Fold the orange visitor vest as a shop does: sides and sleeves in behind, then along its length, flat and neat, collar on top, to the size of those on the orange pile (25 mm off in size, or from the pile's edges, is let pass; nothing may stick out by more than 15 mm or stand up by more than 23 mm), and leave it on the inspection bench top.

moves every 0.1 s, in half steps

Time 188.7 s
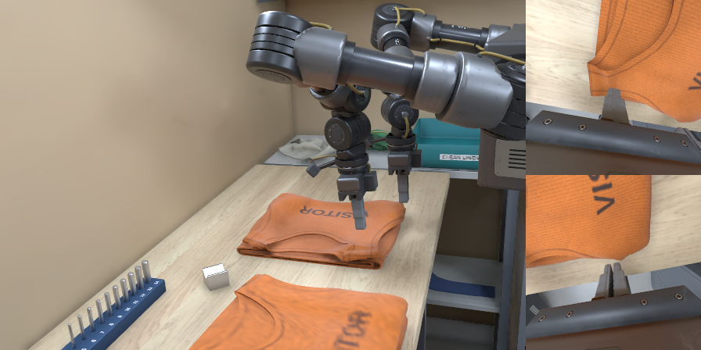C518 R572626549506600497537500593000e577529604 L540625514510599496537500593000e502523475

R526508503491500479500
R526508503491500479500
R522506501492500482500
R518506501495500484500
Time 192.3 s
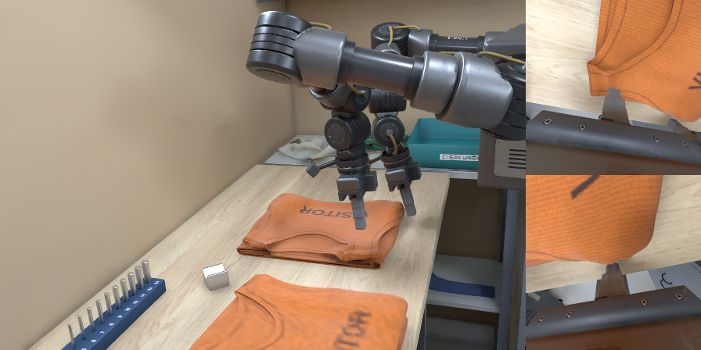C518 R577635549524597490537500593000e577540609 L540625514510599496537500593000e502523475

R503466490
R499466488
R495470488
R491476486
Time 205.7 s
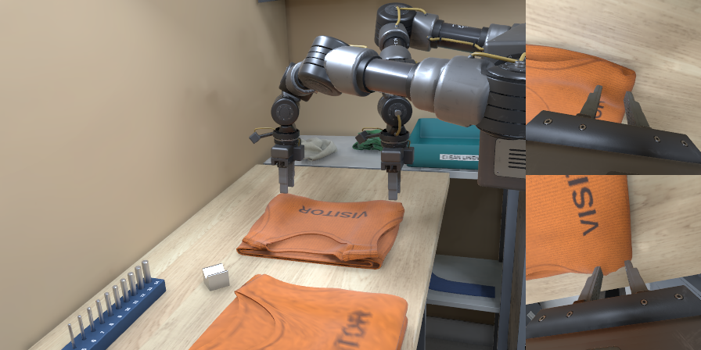C518 R569626560500600500537500593040e581528612 L503627587495600502537500593040e527539529

R521490500e505486503 L515486485
R519492499 L511490488
R512496499 L507494492
hold
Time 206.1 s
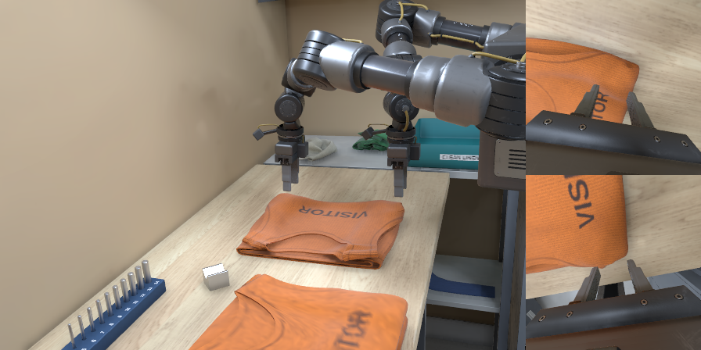C518 R573624560500600500537500593049e582526613 L506624584495600502537500593050e524536525

L501500498
R500500500
hold
R504498505500500500509 L499498493500500500508
R509494516 L498494483
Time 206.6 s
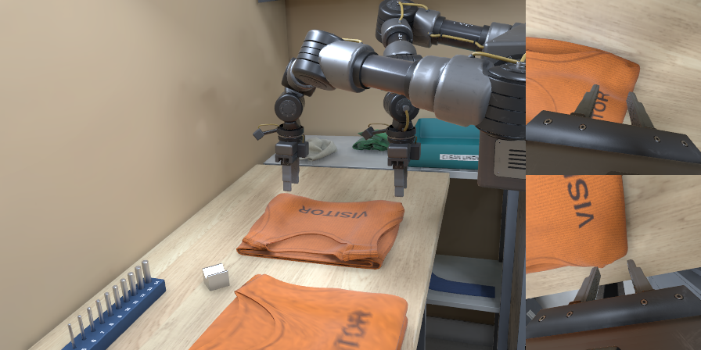C518 R573624560500600500537500593055e582526613 L506624584495600502537500593054e524536525

R513488525500500500514 L496490470500500500514
R517486532 L494486465
R517484532500500500508 L493484462500500500509
R517486532 L494484465
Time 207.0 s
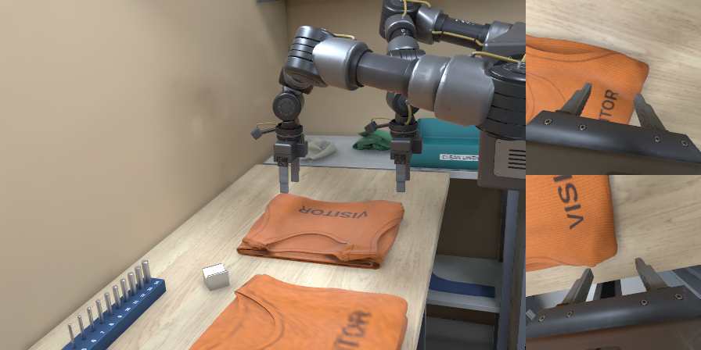C518 R576622566500600500537500593077e586524619 L504622577495600502537500593077e519533518

R513490523 L496490473
R507496513
hold
L500500500
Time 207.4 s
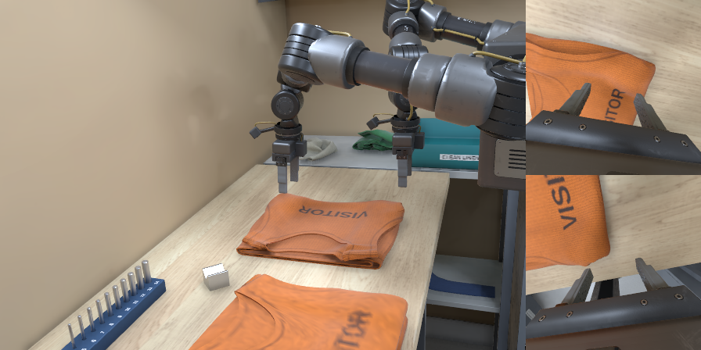C518 R577621569500600500537500593077e589523622 L504620574495600502537500593077e516531515

hold
R501500498500500500460 L501498498500500500503
R498504492500500500460 L503494490
R491510484500500500460 L504490480501500503505
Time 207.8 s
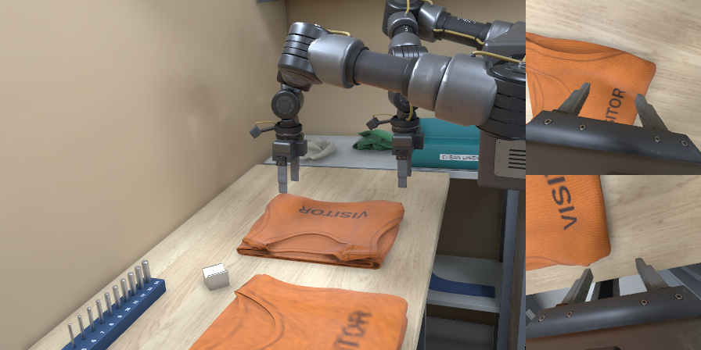C518 R577621568500600500537500593077e588523621 L504620573495600502537500593082e516531514

R486514476 L506484467
R483516473 L507480458501500503504
R480516469 L510478453503500504500
R480518469500500500460 L511476447502500505505e479470446
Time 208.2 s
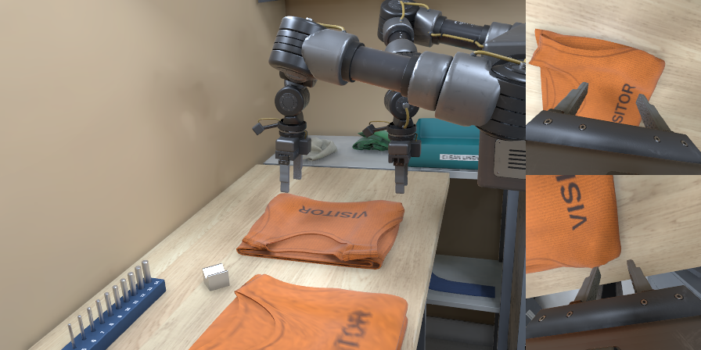C518 R573624563500600500537500593041e584526616 L506616565492600503537500593091e512527506

R482518470500500500464 L512472445502500505500e482466445
R484516471 L512470440502500505505
R485514474 L513468439502500505500
R486514479 L515470435502500505504
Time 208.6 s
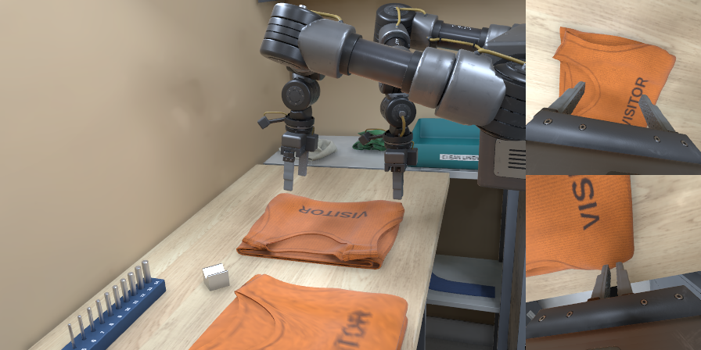C518 R570627557501600500537500593012e580529611 L508610553488599505537500593100e508521495

R491514486 L514470437502500505500e491466441
R497516494 L513470439502500505505e502452446
R500520500 L511470442502500505500e505452448
R502526501 L512472445502500505503
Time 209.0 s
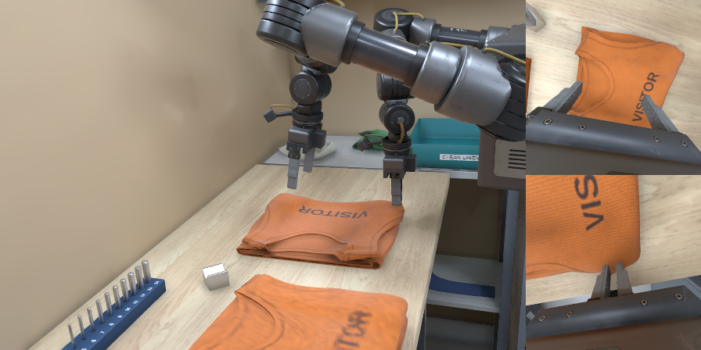C518 R569631556501600500537500593012e578532609 L510604541484598507537500593108e508513484

R502530501 L511476449
R500532500 L509478455501500503500
R500530500e495518497 L507482463501500503500
R500528500 L506486472
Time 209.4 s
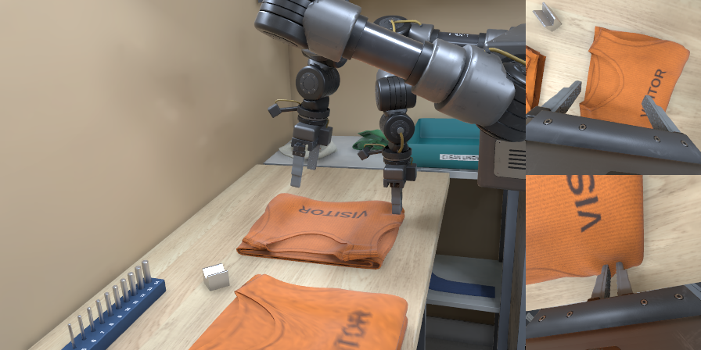C518 R569637556501600500537500593012e577536608 L512600533481598508537500593108e508509475

R500524500 L504492484499500502500
R501522503
R501518503
hold
hold
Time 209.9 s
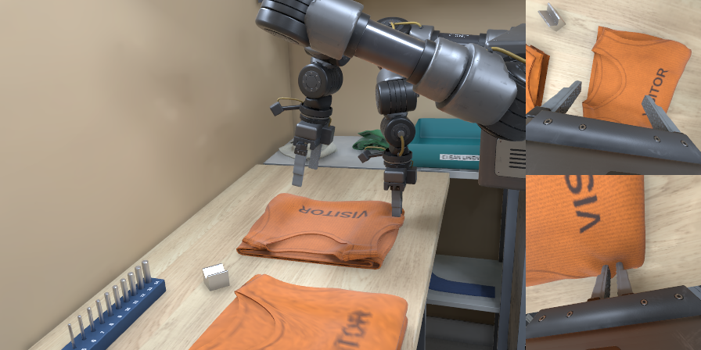C518 R569638556500600500537500593012e577538608 L512600531481598507537500593108e508508474

R502516501
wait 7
L496500503
hold
hold
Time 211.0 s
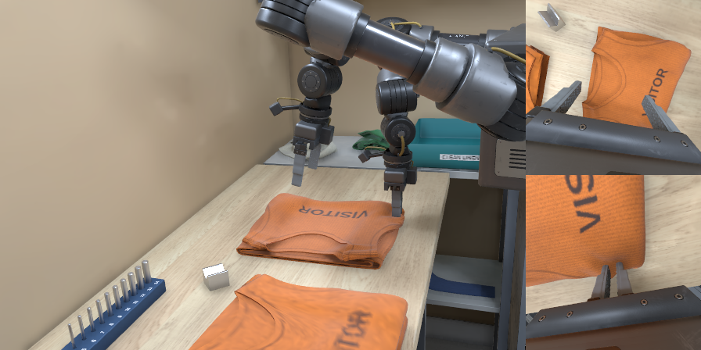C518 R569638556499600500537500593012e577538608 L512600532481598507537500593108e508508474

hold
R502514501
R502508501
R501502503
R501494503
R502486501
